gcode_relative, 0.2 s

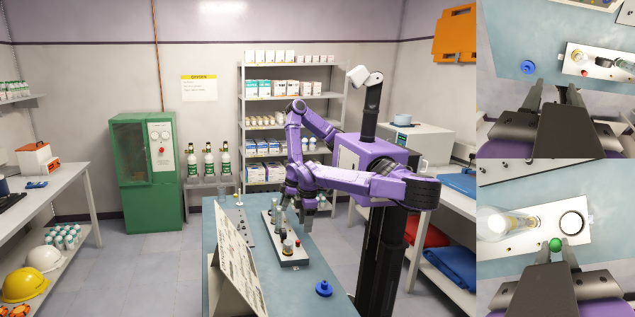R 395 -101 98, 28 0 -96, 3 -100 1, 25. L 401 260 213, 1 0 -100, 0 -100 0, 48. Base. Camera 727 1163 792, -8 -95 -32, -100 9 -1

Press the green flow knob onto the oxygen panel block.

T1 G91 G1 X-6.0 Y53.1 Z0.7 A0.0 B0.0 C0.0 S0.0
